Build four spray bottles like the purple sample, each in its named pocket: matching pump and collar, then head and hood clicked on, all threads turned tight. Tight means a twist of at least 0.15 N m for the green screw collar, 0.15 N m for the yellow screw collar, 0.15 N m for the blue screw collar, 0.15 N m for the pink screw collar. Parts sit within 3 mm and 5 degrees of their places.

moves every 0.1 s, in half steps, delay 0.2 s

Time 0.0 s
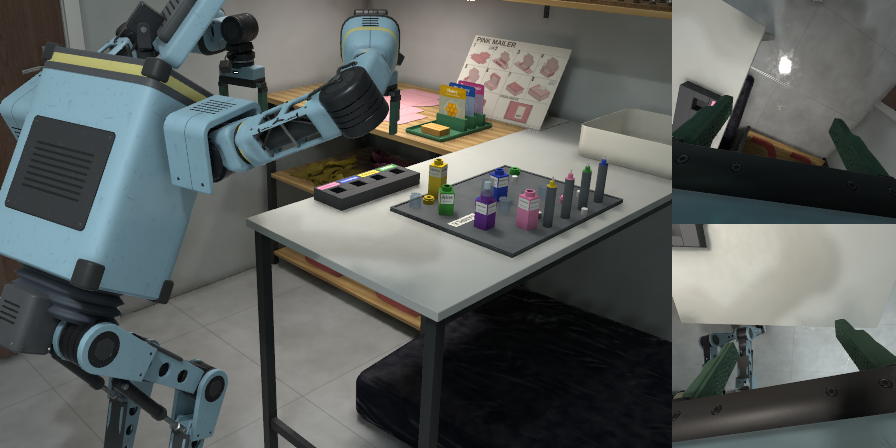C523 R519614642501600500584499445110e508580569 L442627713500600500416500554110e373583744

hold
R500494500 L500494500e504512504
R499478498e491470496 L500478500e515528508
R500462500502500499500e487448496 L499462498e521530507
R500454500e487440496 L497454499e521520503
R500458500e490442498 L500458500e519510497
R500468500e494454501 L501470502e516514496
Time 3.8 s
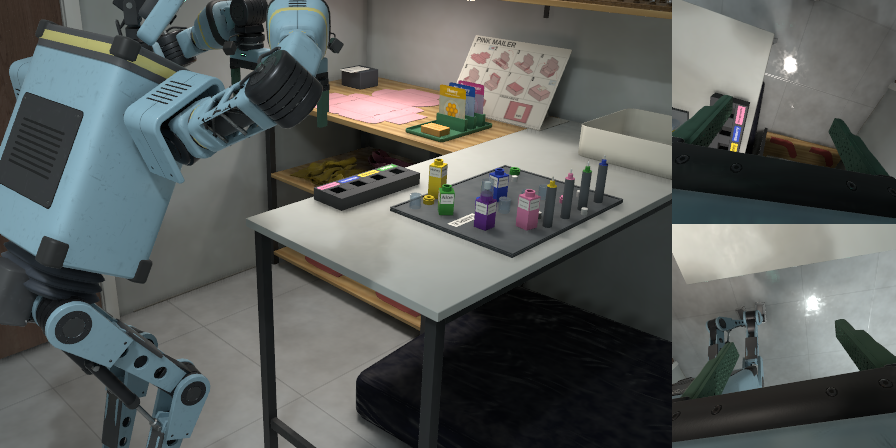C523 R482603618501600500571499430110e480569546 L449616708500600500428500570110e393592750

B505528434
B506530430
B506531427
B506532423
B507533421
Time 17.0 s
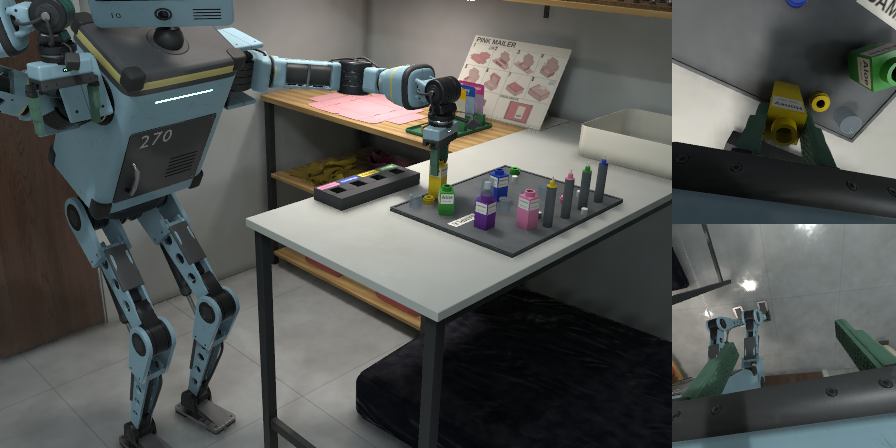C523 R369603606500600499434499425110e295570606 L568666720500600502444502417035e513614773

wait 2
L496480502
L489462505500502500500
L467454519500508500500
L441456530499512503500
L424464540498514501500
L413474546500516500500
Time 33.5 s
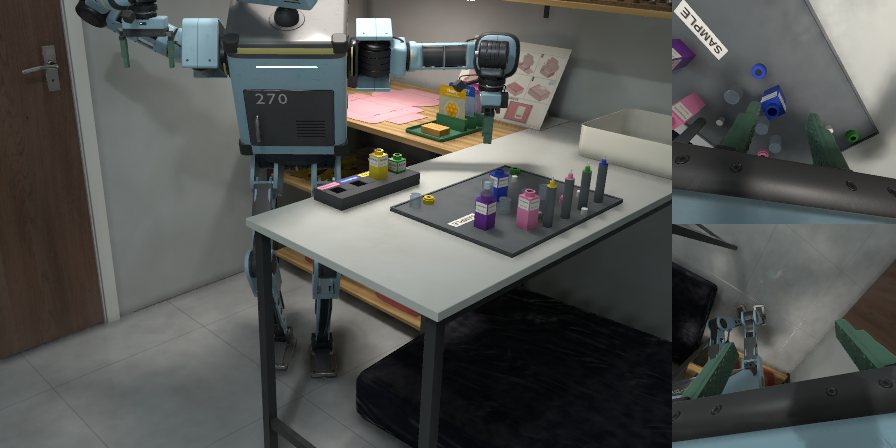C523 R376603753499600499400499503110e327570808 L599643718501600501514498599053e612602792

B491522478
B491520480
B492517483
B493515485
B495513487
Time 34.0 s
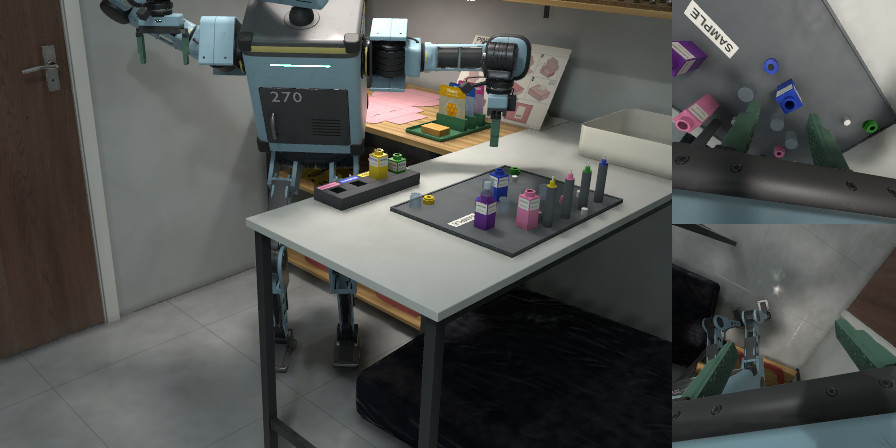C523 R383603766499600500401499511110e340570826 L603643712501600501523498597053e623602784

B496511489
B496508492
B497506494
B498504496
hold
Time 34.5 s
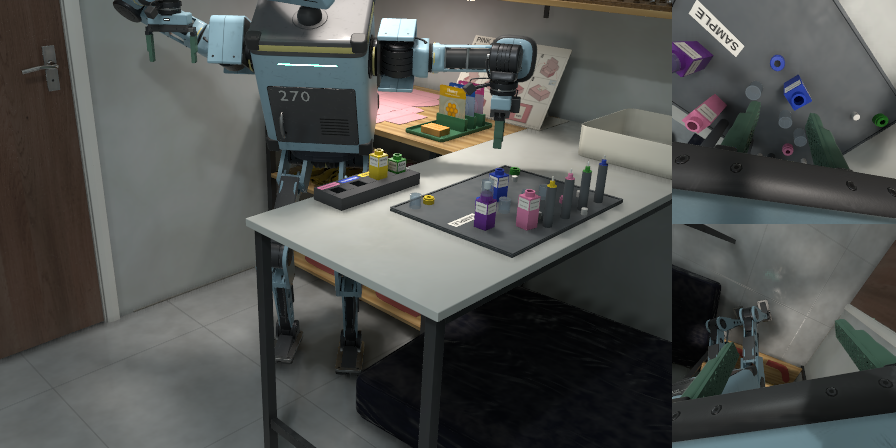C523 R387603772499600500401499516110e348570834 L604643709501600501527498596053e628602780

hold
hold
hold
hold
L500500500500498500500
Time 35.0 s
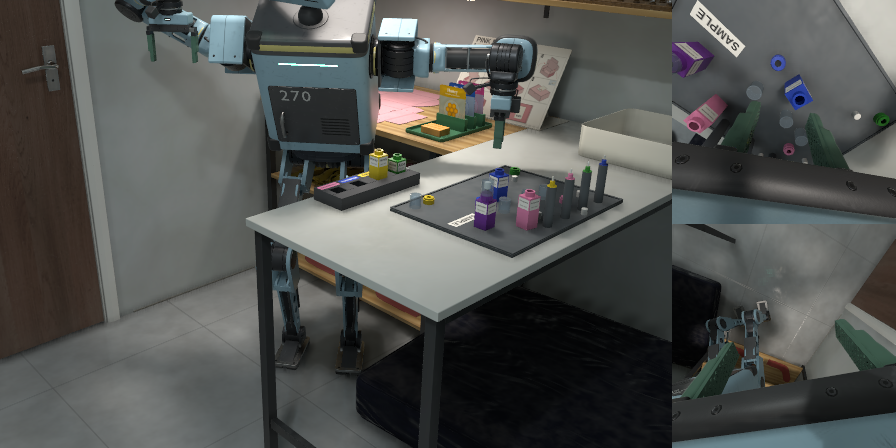C523 R387603773499600500401499516110e349570836 L604643709501600501527498596053e628602779

L502492504500490500500
L504488507500478500500
L508504512500458500500
L512526514500444500500
L513542518500436500500
L512548519500436500500
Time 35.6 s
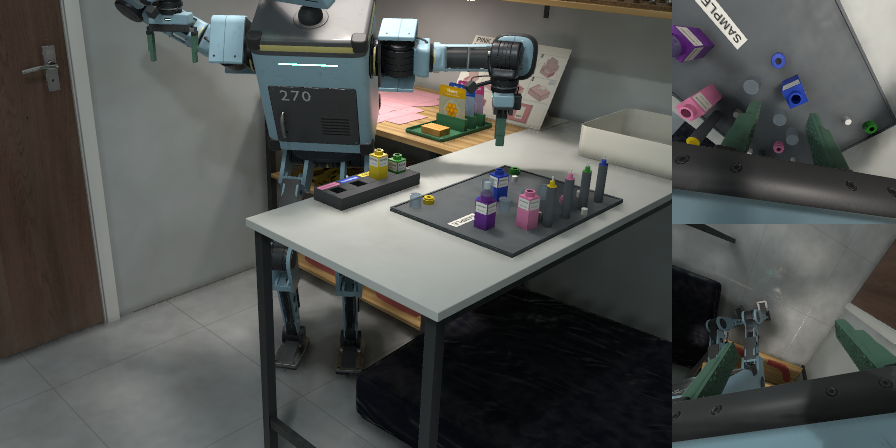C523 R387603773499600500401499516110e349570836 L605642710501600501510499600053e629601781

L511550517500442500500
L509548513500454500500
L504542507500472500500
L502532504500486500500
L501518502
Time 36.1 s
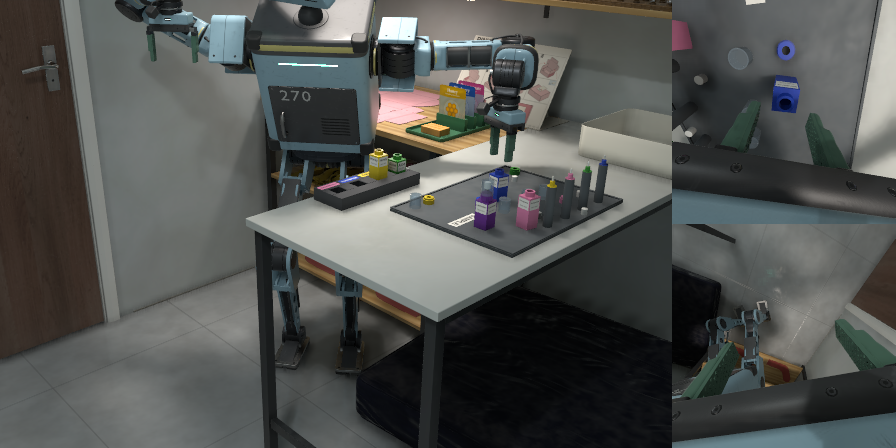C523 R387603773499600500401499516110e349570836 L608655715501600501457499590053e630599787

hold
hold
hold
L499524498
L499548498
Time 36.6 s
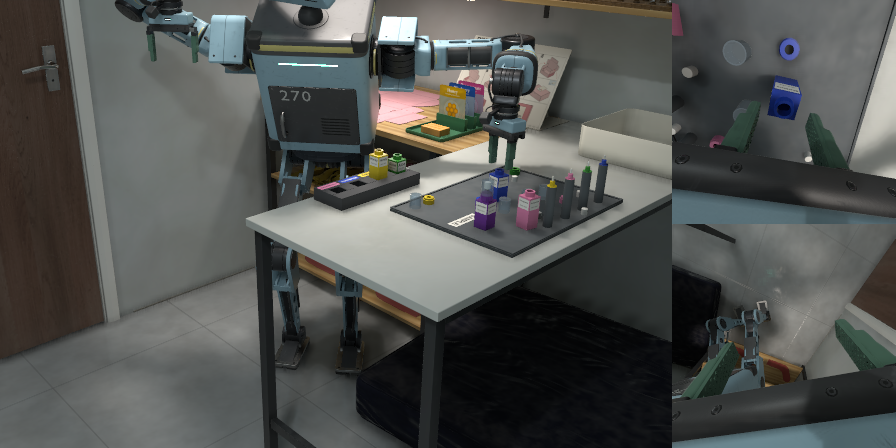C523 R387603773499600500401499516110e349570836 L608659715501600501451499587053e630599788

L499552498
L500542500499500498500
L500526500
L500512500
L500504500
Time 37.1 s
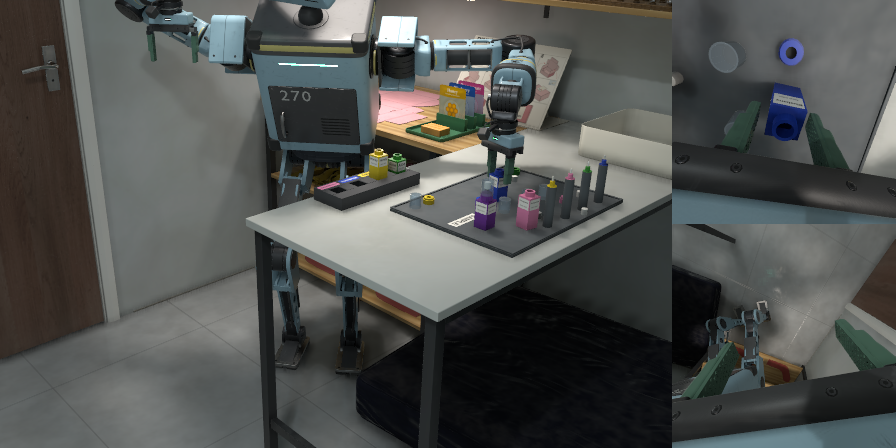C523 R387603773499600500401499516110e349570836 L608670715502600501451499587053e630600786

hold
hold
L500500500500500500478
hold
hold
hold
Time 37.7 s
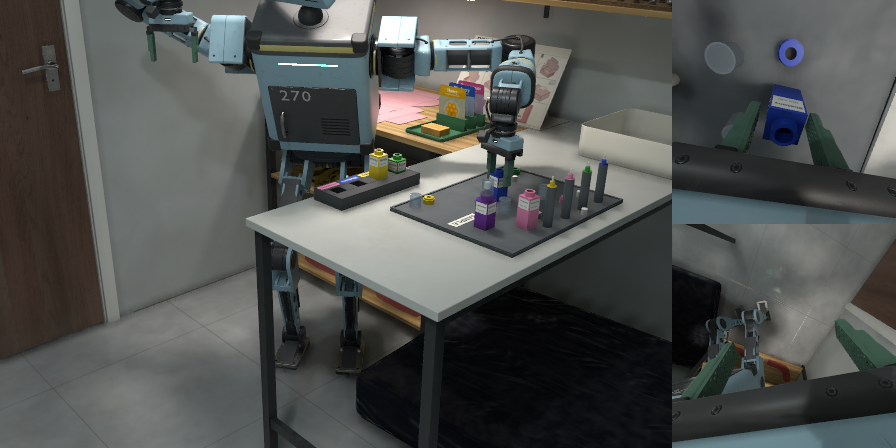C523 R387603773499600500401499516110e349570836 L608671715502600501451500587052e630600786

hold
hold
L494478501
L483454502
L454444505500496500500
L420446511501494502500
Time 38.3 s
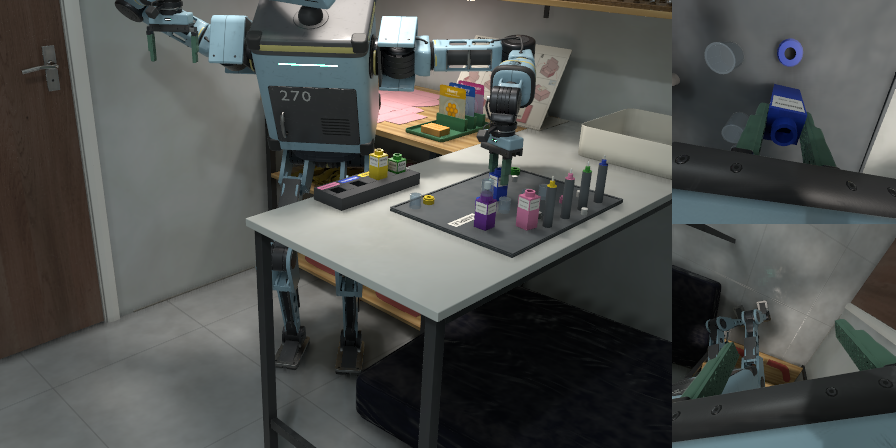C523 R387603773499600500401499516110e349570836 L608669715502600501451500587035e630600786

L397452514500494500500
L385462515500492500500
L380468515501492502500
L378468516501492502500
L380470515501492502500e475522414
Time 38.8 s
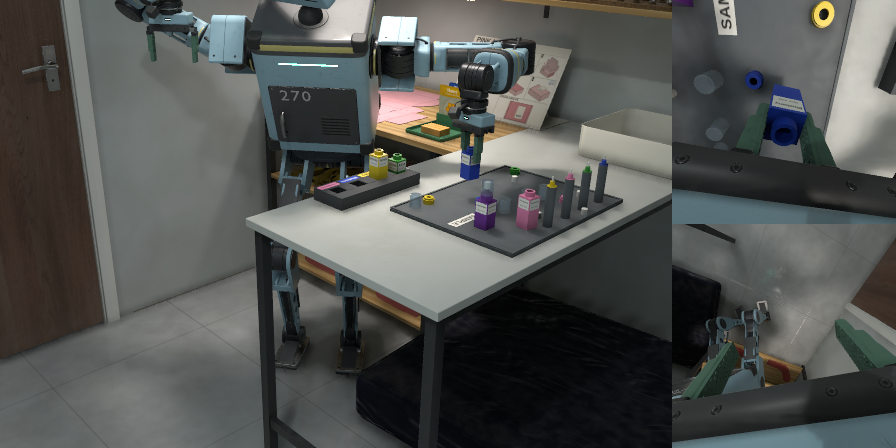C523 R387603773499600500401499516110e349569836 L586656718502600501447501585035e629602781

L380470515501490502500e460518402
L378470516502490499500e447514390
L379472518502492499500
L379472518501492502500
L380478515501490502500e412496396
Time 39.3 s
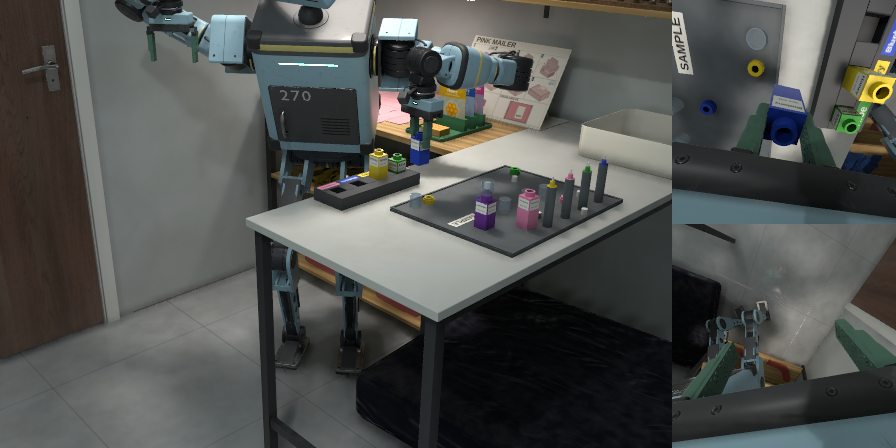C523 R387603773499600500401499516110e349569836 L553648722502600501440501580035e619608756

L383500516500490500500e409490407
L393526514500492500500e409500425
L424558509e437524455
L460580505501498502500
L487574500
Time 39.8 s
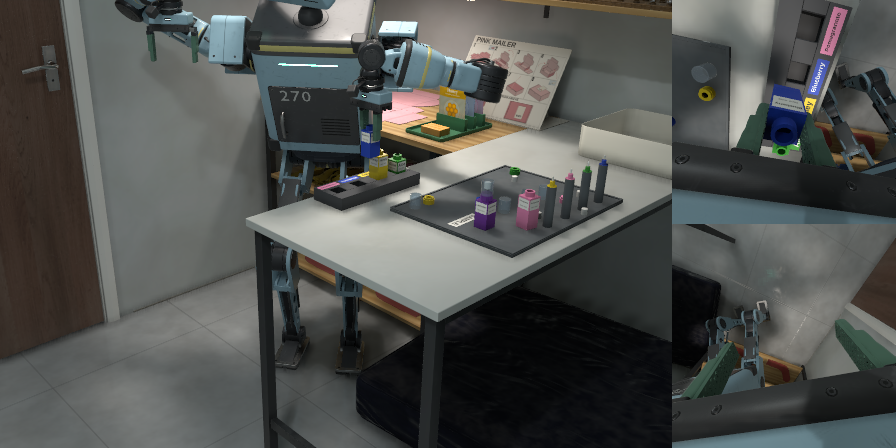C523 R387603773499600500401499516110e349569836 L522646726502600500434501575035e595608729

L499552498498498501500
L502526499
hold
hold
hold
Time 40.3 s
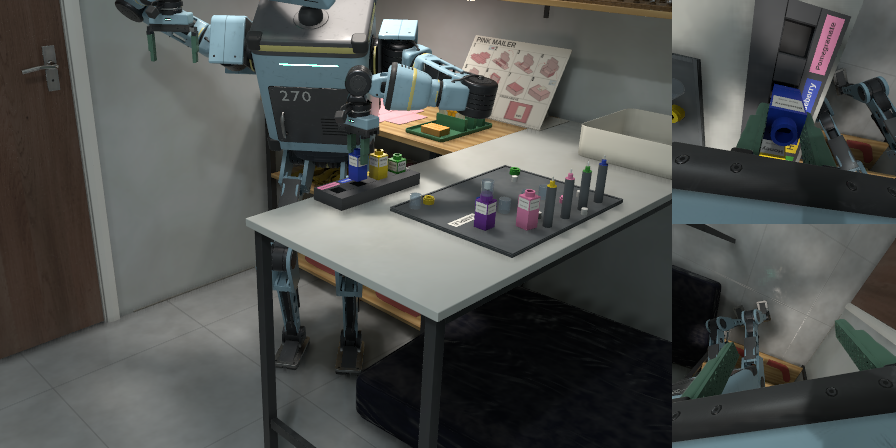C523 R387603773499600500401499516110e349570836 L516661727502600500433501574035e592616727

L502506499
L504512498
L504512498
L500510500
L500510500
L500510500
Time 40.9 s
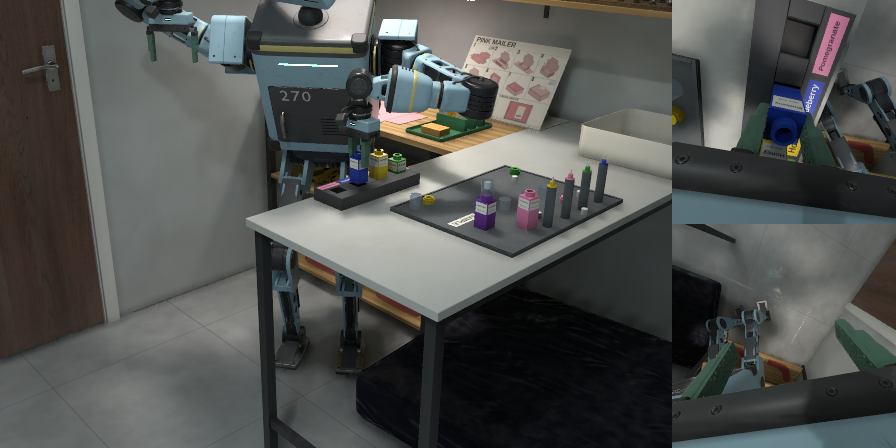C523 R387603773499600500401499516110e349570836 L517663727502600500433501574035e592617728

hold
hold
hold
L500514500
L500526500
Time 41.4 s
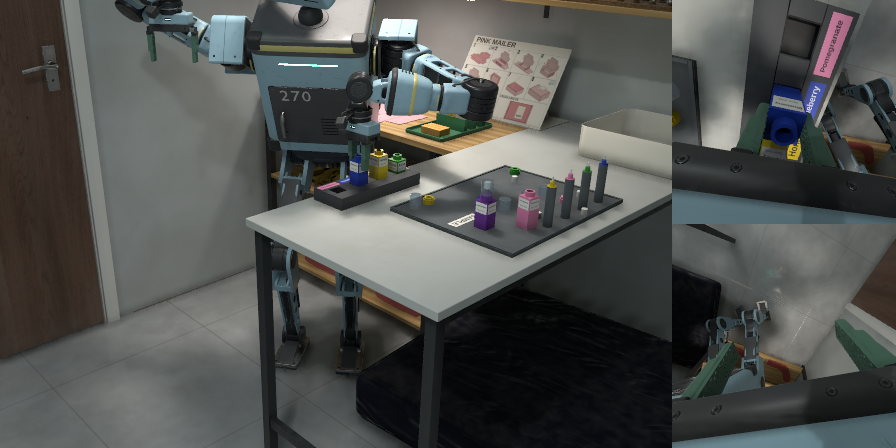C523 R387603773499600500401499516110e349570836 L517665727502600500433501574035e592618728

L500526500
L500520500500500500514
hold
hold
L500500500
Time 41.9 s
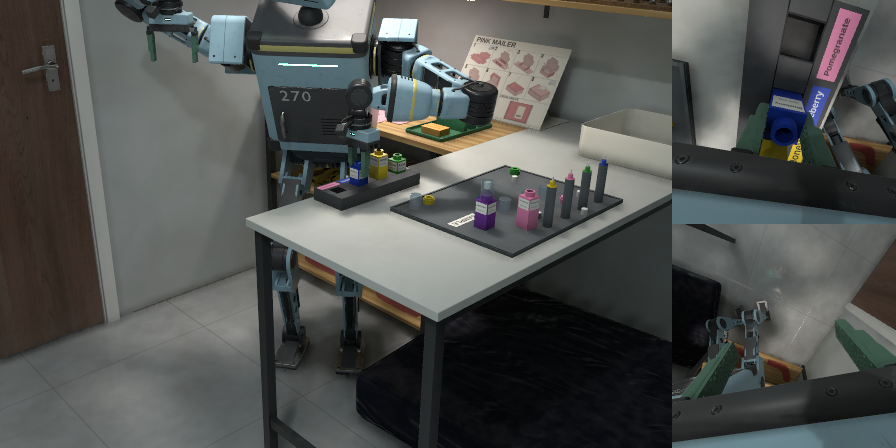C523 R387603773499600500401499516110e349570836 L517670727502600500433501574040e592621729

L500496500
L500478500
L502454499500500500503
L509428496e507458496
L525416487500502500500e521450505
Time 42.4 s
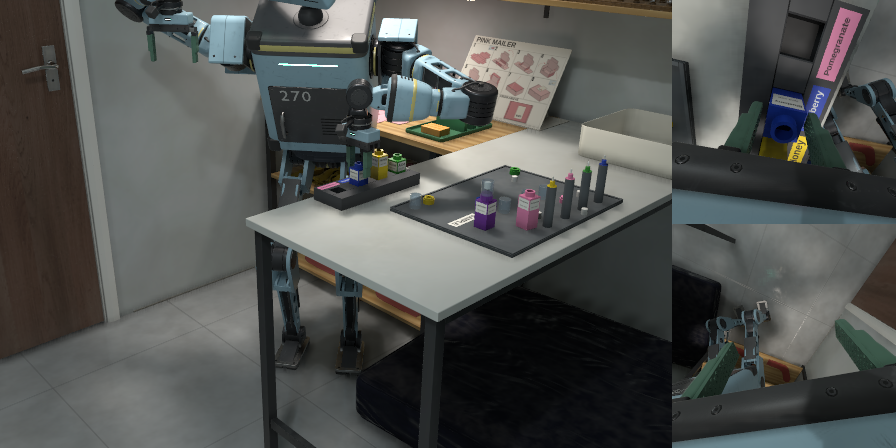C523 R387603773499600500401499516110e349570836 L517669727502600500433501574049e592620729

L554430470e547458528
L584456453500504500500
L598476442
L602488440500504500500
L604494439500504500500
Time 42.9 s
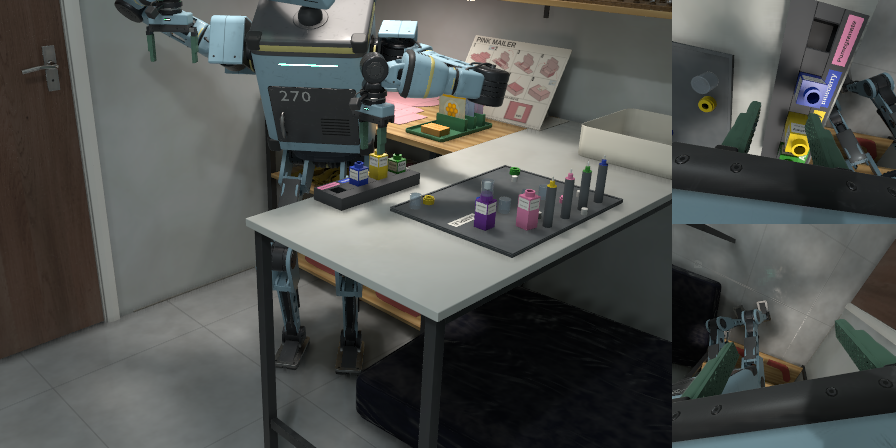C523 R387603773499600500401499516110e349570836 L528651720501600500434501575052e602610734

L603496442500504500500
L603498442500506500500
L602498440499506498500e529488539
L602496440499504498500
L602496440499504498500
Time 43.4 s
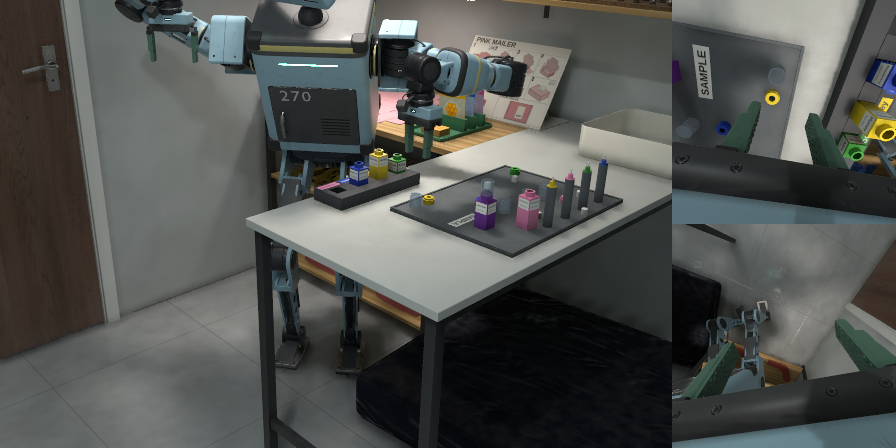C523 R387603773499600500401499516110e349570836 L556649704501600501437499578052e616608750

L603498442499504498500
L605498441500504500500
L602496440500506500500
L600498441499506498500
L600500441497504499500
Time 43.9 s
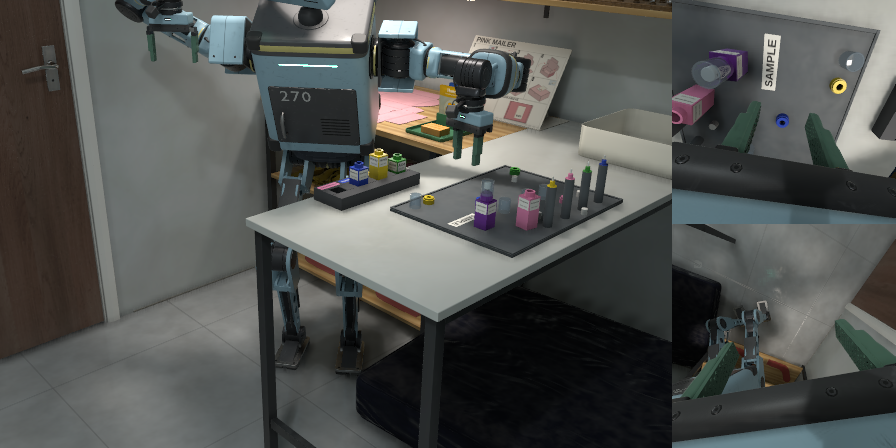C523 R387603773499600500401499516110e349570836 L584648688501600502440499580052e619607754

L597506440497504499500
L588520447499504498500
L568532457499504498500e476498465
L542540472
L517538485
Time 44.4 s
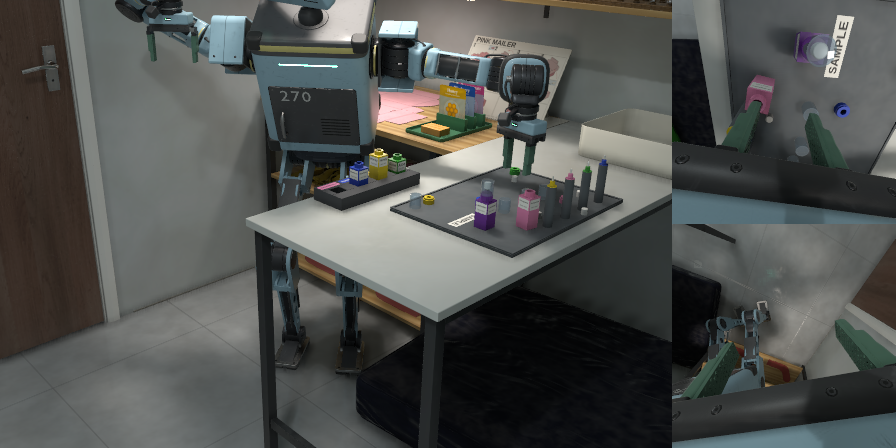C523 R387603773499600500401499516110e349570836 L611650673500600502444499583052e614607748

L504524494
L499506498
hold
hold
hold
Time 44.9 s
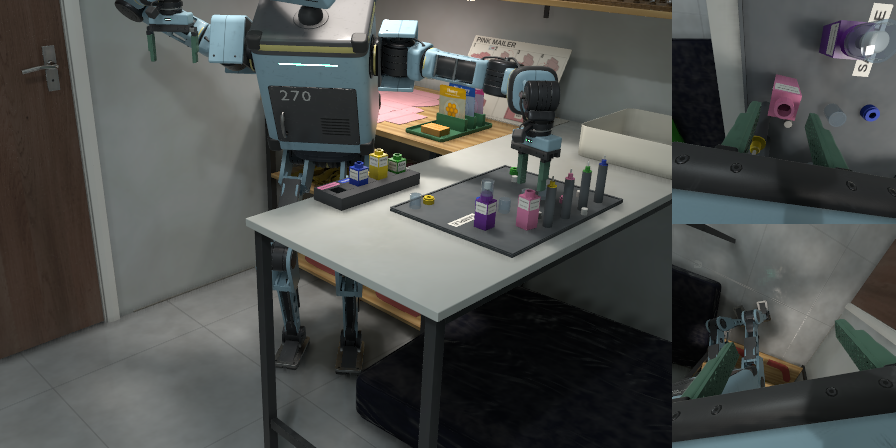C523 R387603773499600500401499516110e349570836 L617657669501600501445499583052e612608745

hold
L500526500
L502550499
L502554499
L500542500
L498526501
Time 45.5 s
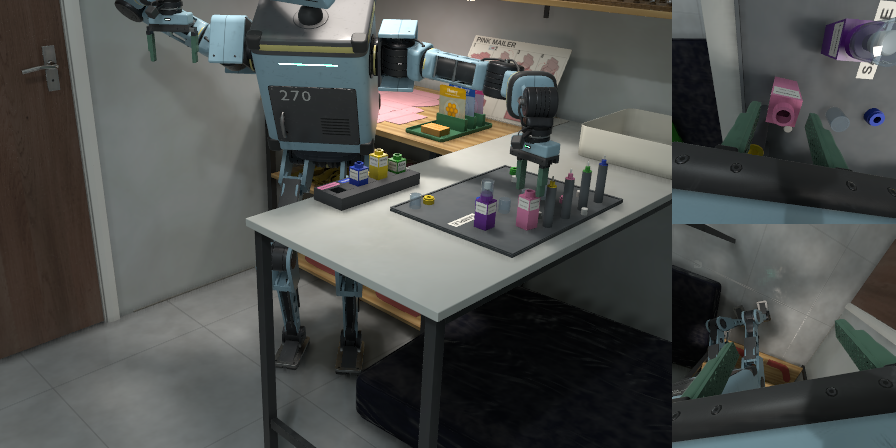C523 R387603773499600500401499516110e349570836 L617662669501600501445500583052e612610745

L498514501
hold
hold
L500500500500500500479
hold
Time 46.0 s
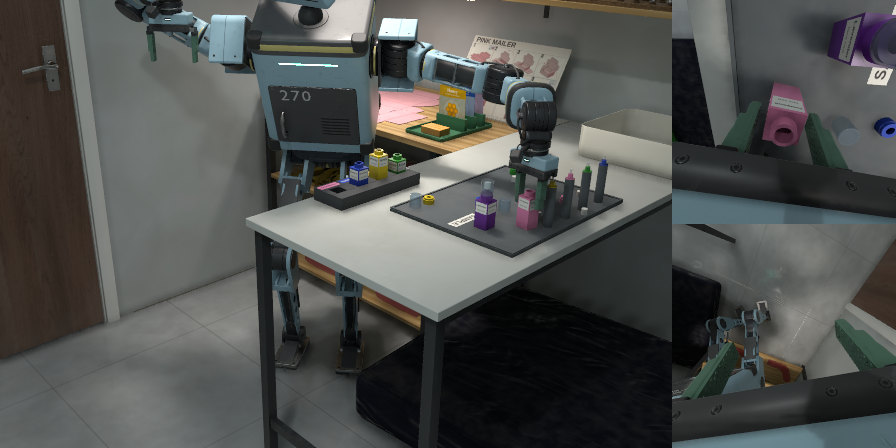C523 R387603773499600500401499516110e349569836 L617669669501600501445500583052e612612745

hold
hold
hold
hold
L500476500
L500450500
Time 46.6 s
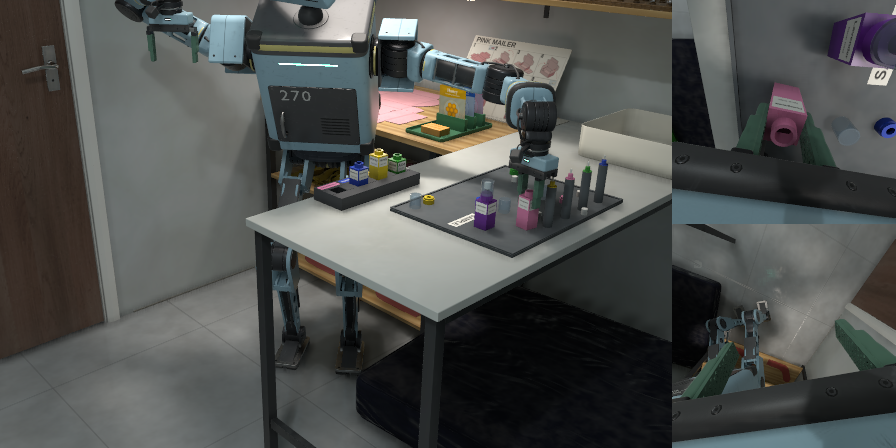C523 R387603773499600500401499516110e349569836 L617669669501600501445500583034e612612745

L500422500
L500404500
L493392504
L479390508
L449408519
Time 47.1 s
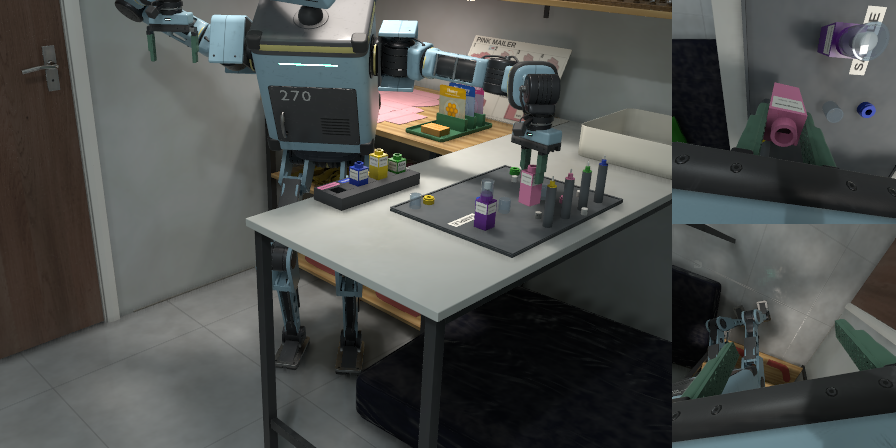C523 R387603773499600500401499516110e349569836 L617650669501600501444500583034e612607745

L420438531500498500500
L402470540500496500500
L392496543501496502500
L389510542503496501500e506502508
L387516543503494501500
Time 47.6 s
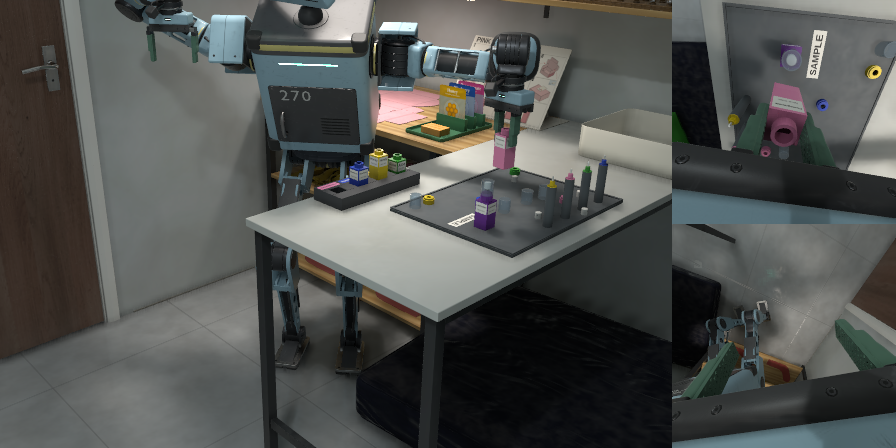C523 R387603773499600500401499516110e349569836 L598632677502600500443501582034e613602747

L388516545
L388518545501496502500
L387518543501496502500
L387518543501496502500
L387516543501496502500
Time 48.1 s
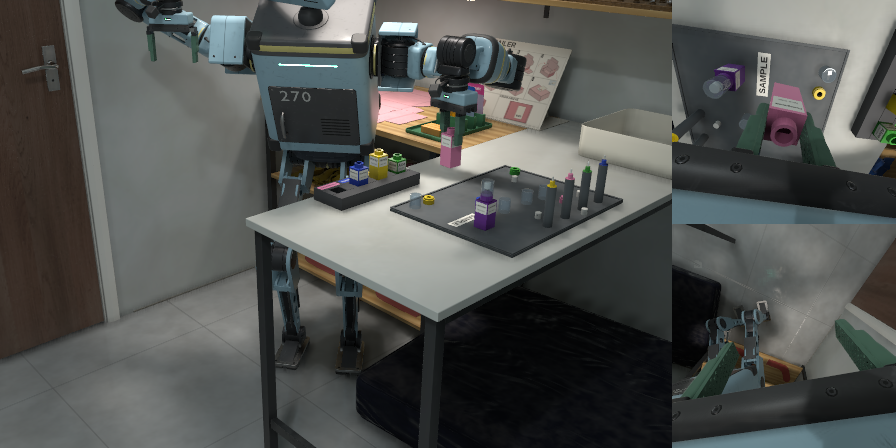C523 R387603773499600500401499516110e349570836 L568636688502600500440501580034e613604746

L389516542501496502500e465504462
L388516545501496502500e459502458
L388514545501496502500e450500454
L390516544501496502500e443486453
L389516542500496500500e435490450
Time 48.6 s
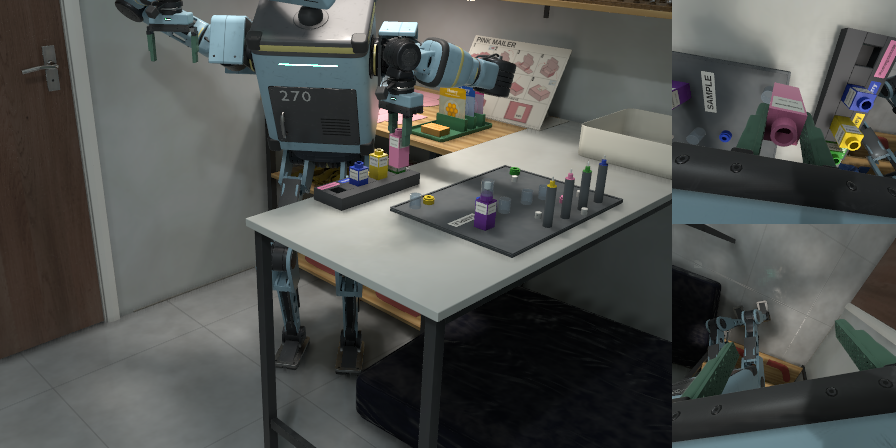C523 R387603773499600500401499516110e349570836 L538640700502600500437501577034e604605736

L393524541500496500500e426504450
L397536540500496500500e421512455
L418550532501496502500
L440562523
L468558512
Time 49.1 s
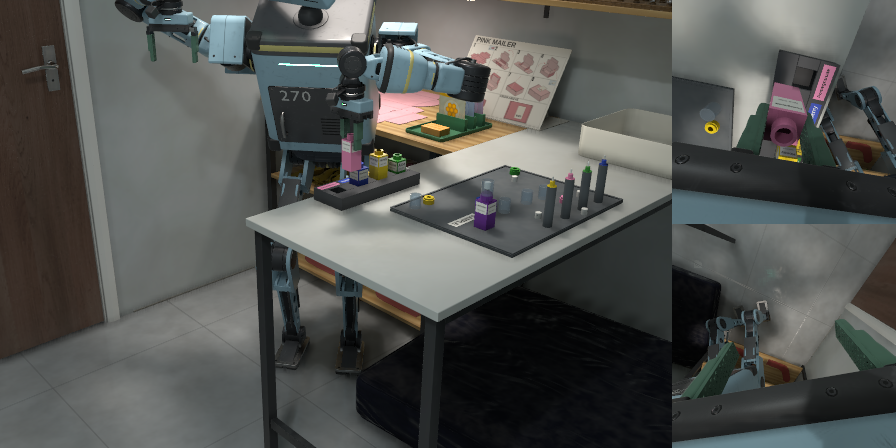C523 R387603773499600500401499516110e349569836 L509648711502600500434501575034e585605723

L488542504
L498524501498498501500
hold
hold
hold
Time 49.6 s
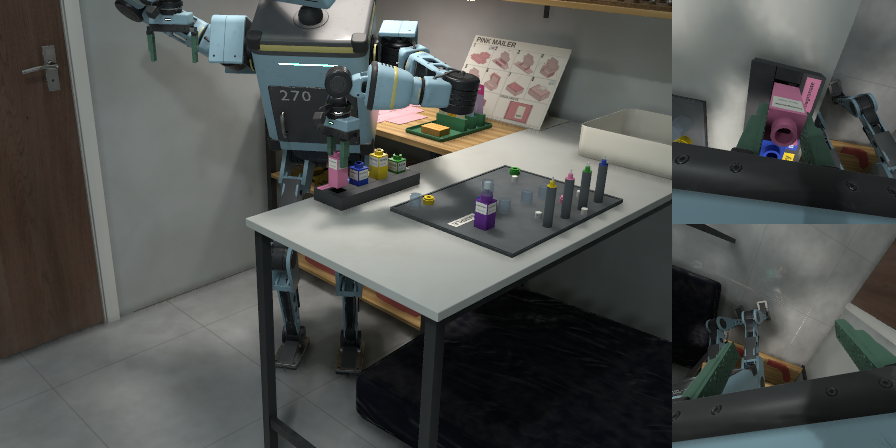C523 R387603773499600500401499516110e349569836 L503659714501600500433501574034e578612720

L500506500
L498514501
L498514501
L500510500
L500510500
L500510500
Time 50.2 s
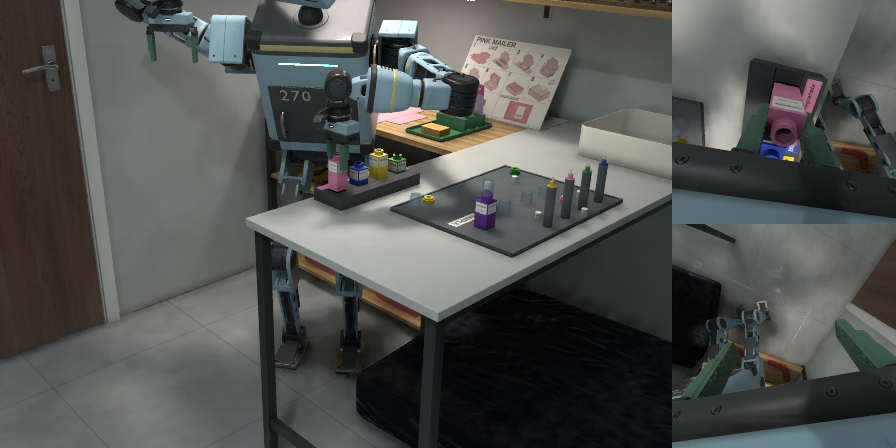C523 R387603773499600500401499516110e349570836 L503661714501600500433501574034e578613720

hold
hold
hold
L500514500
L500526500
L500526500
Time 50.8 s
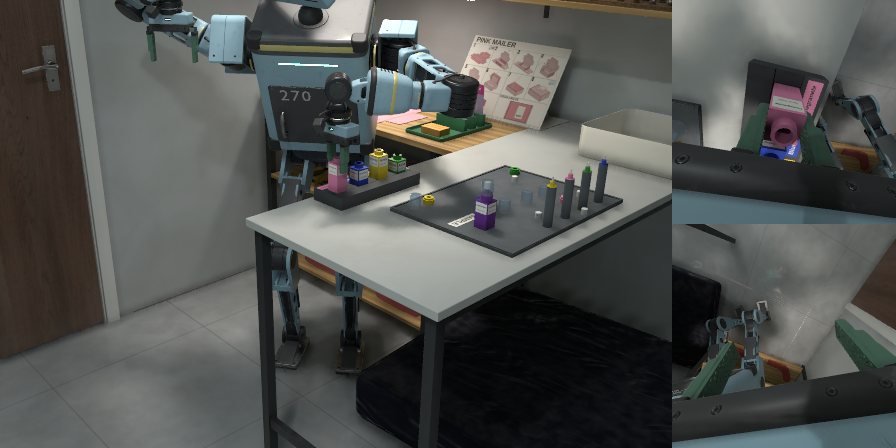C523 R387603773499600500401499516110e349570836 L503663714501600500433501574034e578614720

L500520500500500500515
hold
L500504500
hold
L500496500
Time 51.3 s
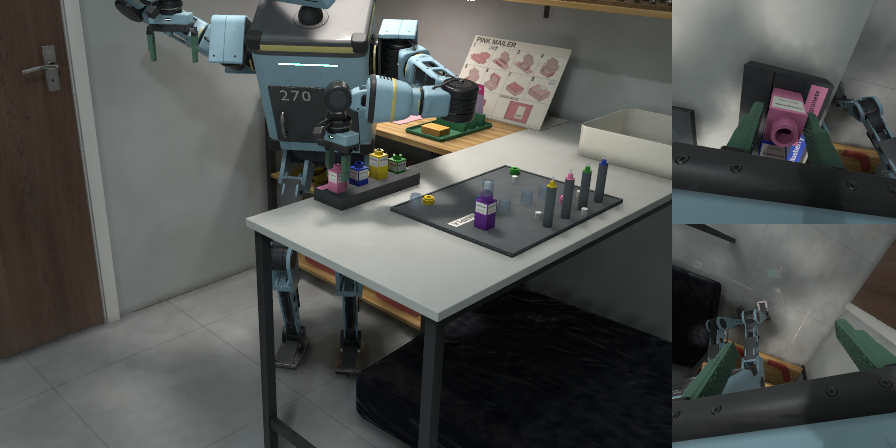C523 R387603773499600500401499516110e349570836 L503669714501600500433501574049e579617721

L500476500
L503454501500500500479
L517436498500496500500
L538430492500492500500e537458511
L572446484500486500500
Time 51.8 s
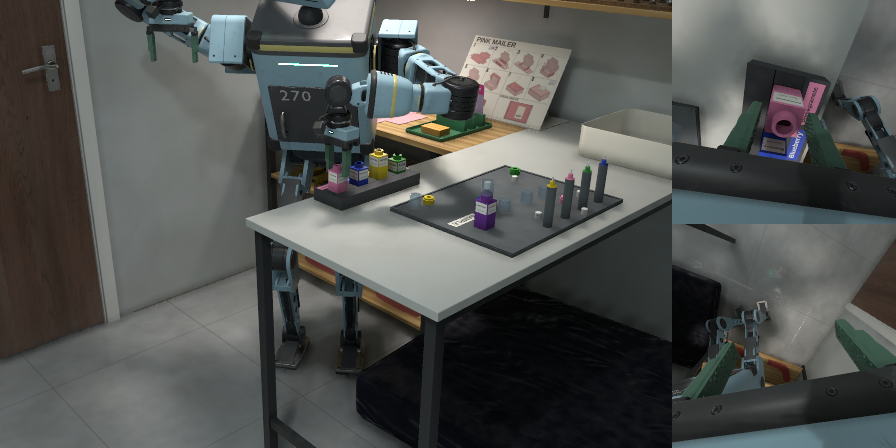C523 R387603773499600500401499516110e349570836 L503664714501600500433501574048e579615720

L601466478502480499500
L614482476502478499500
L615490476500478500500
L615492476500478500500
L613492475500478500500e571488570
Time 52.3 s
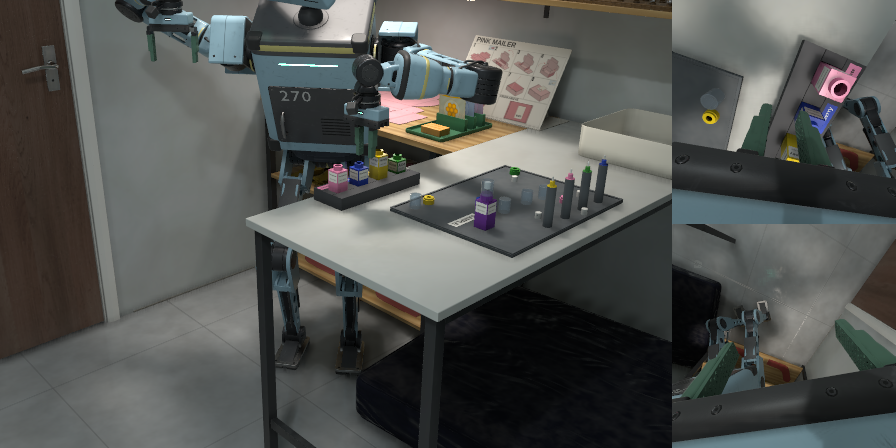C523 R387603773499600500401499516110e349570836 L524651710501600500423501563028e596608730

L616492473500476500500e562488570
L616492473500476500500e551492566
L615492476499478498500e541492560
L614494476499478498500
L615494476502476499500
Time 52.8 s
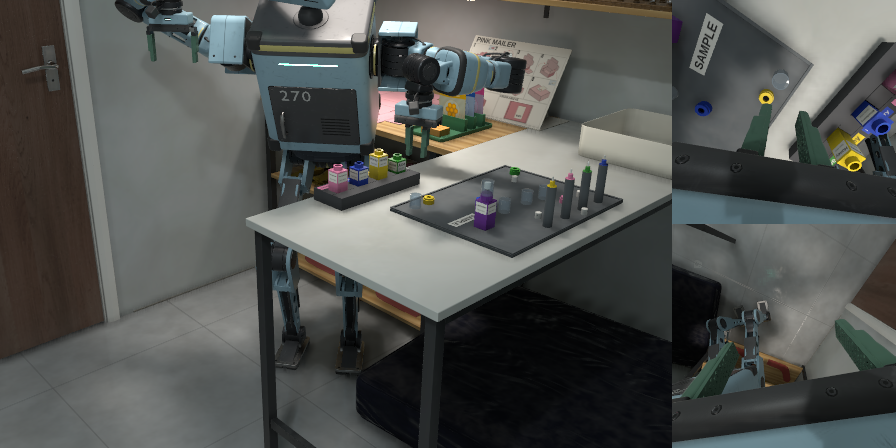C523 R387603773499600500401499516110e349570836 L555649703500600501411500545028e615606749

L614492474500476500500
L613492475499478498500
L614492476499478498500
L615492476500478500500
L615492476500478500500
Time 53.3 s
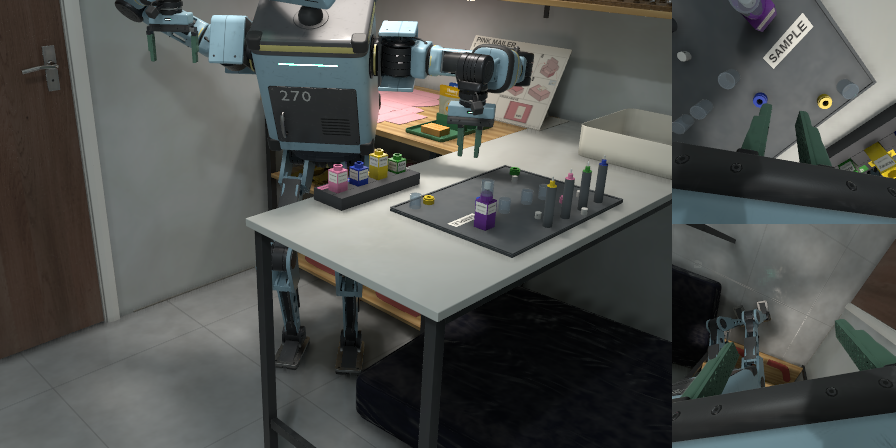C523 R387603773499600500401499516110e349570836 L587647696501600501403500525028e623604762

L613492475499476498500
L613492475501476497500
L613494475501478497500
L612496473499478498500e488492472
L605500476499480498500e484490468
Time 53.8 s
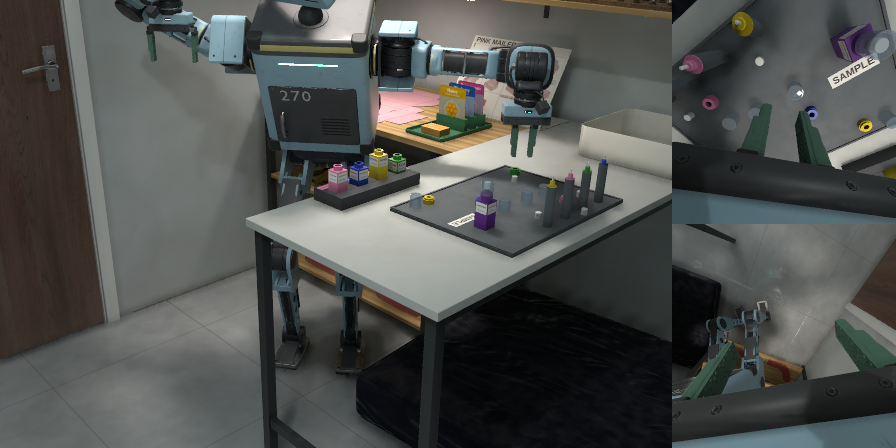C523 R387603773499600500401499516110e349570836 L618645690500600502400500503028e624604764

L587506481499482498500
L557518485499488498500
L530524489499494498500
L513516494
L503506496
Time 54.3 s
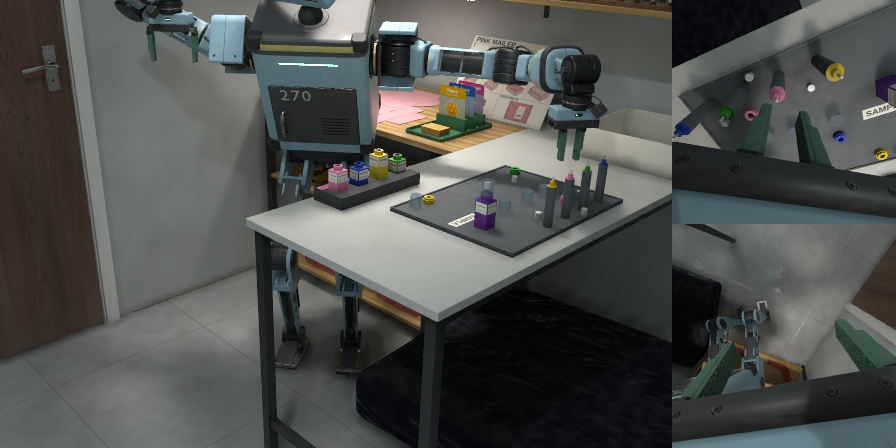C523 R387603773499600500401499516110e349569836 L643646685500600502401500485028e619603756

L499500498
hold
L500502500
L500516500
L499532503
L499536503
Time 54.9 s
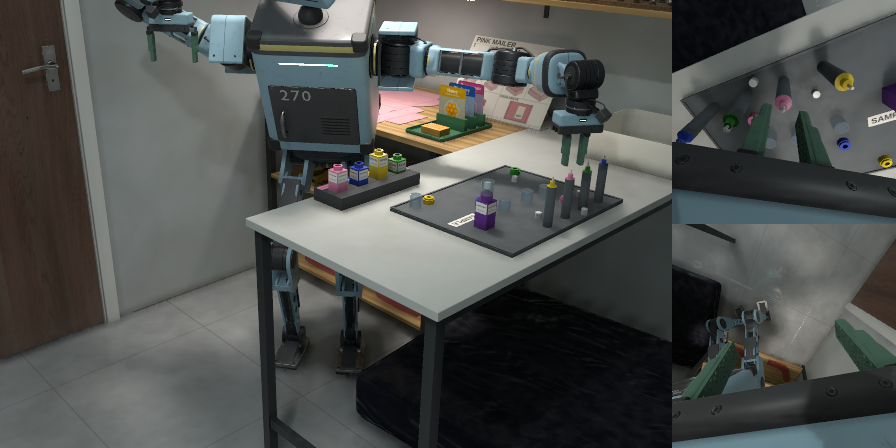C523 R387603773499600500401499516110e349569836 L645648684501600502401501485028e619604755

L500530500
L500518500
L500508500
hold
hold
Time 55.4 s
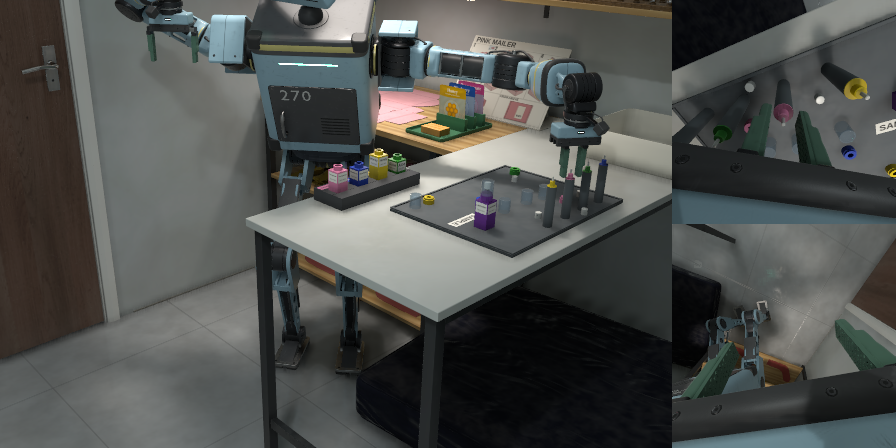C523 R387603773499600500401499516110e349569836 L645656684501600502401501485028e620606756

L500500500500500500479
hold
hold
hold
hold
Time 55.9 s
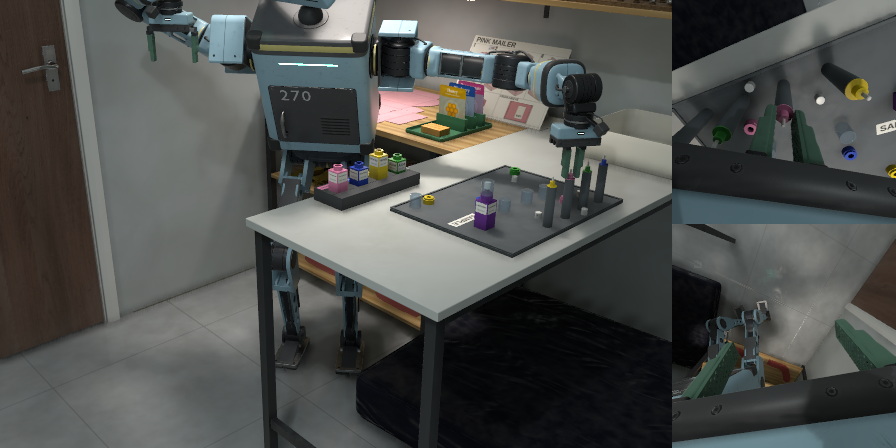C523 R387603773499600500401499516110e349569836 L645656684501600502401501485012e620606756

hold
L500476500
L500448500
L500418500
L496400500
L475398504
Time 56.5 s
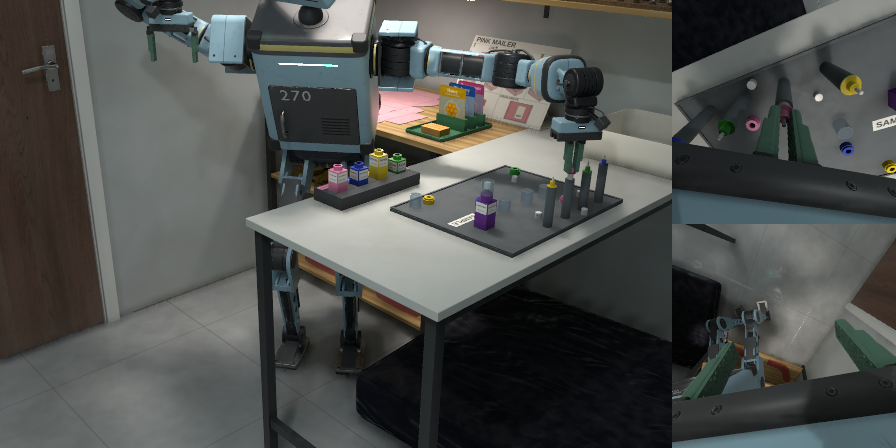C523 R387603773499600500401499516110e349569836 L645651684501600501401501485011e619605755

L449412510
L419444516500500500500
L395476524
L381498526501498502500
L374504525e513504521
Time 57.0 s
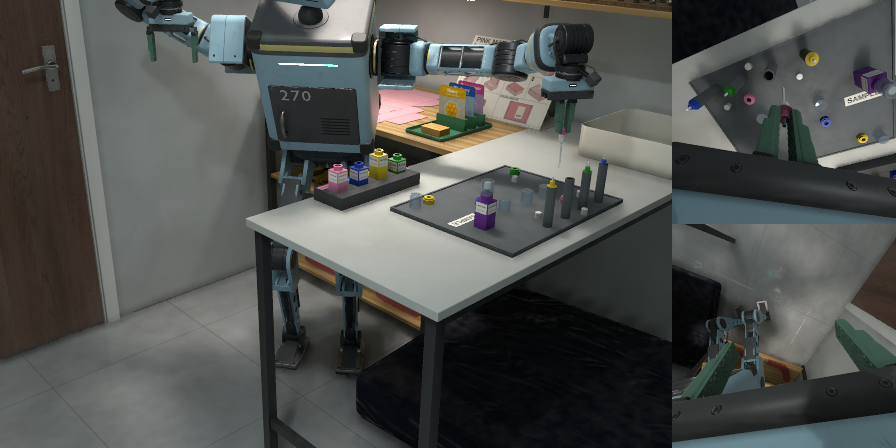C523 R387603773499600500401499516110e349569836 L635627686502600501401502484011e619599756

L372504526e507500510
L372504526501498502500
L372506526
L372506526
L372504526502498504500
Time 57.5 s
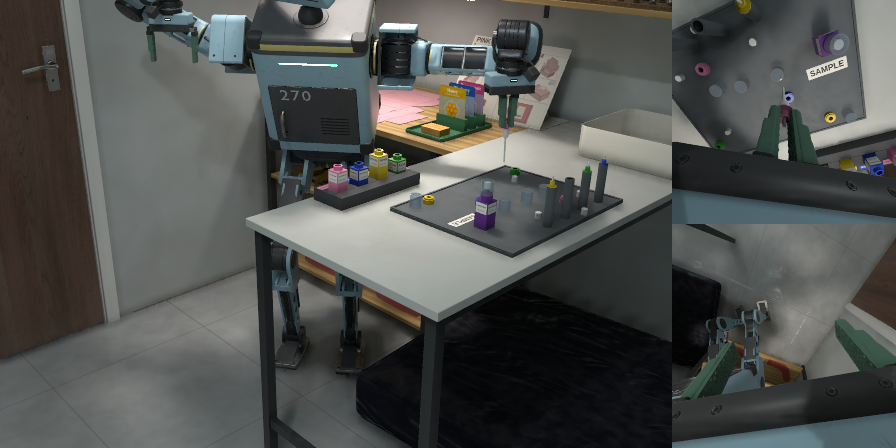C523 R387603773499600500401499516110e349569836 L601627693502600500402502483011e622600761

L370504527e478494460
L370506527501498502500e472490454
L372506526
L372504526
L374502525501498502500e448486437
